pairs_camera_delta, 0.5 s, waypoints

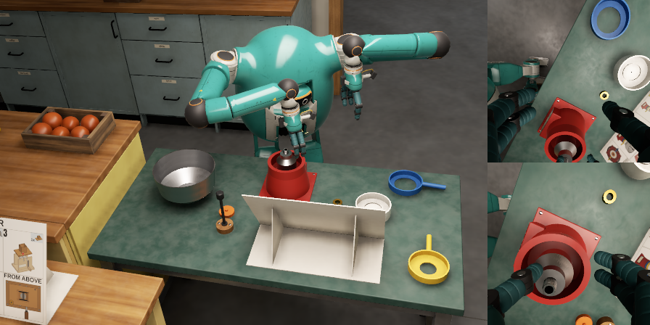R 184 -51 1972, 17 80 58, 20 55 -81, 59, tips 0 -38 145, 12 37 147, -12 37 147. L 377 -187 1953, 10 79 61, 19 58 -79, 76, tips 0 47 145, 12 -46 147, -12 -46 146. Base. Camera 2101, -9 -79 -60

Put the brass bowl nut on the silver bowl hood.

R: position x=+69 y=+40 z=-30 rotation rx=-3.7 ry=-32.1 rz=-21.6 grip=+1 thumb thumb_x=+0 thumb_y=-1 thumb_z=+0 index index_x=+0 index_y=+1 index_z=+0 middle middle_x=+0 middle_y=+1 middle_z=+0 | L: position x=+0 y=+0 z=+0 grip=+1 thumb thumb_x=+0 thumb_y=+0 thumb_z=+0 index index_x=+0 index_y=+0 index_z=+0 middle middle_x=+0 middle_y=+0 middle_z=+0 | base forward=+0 left=+0 turn_left=+0.0
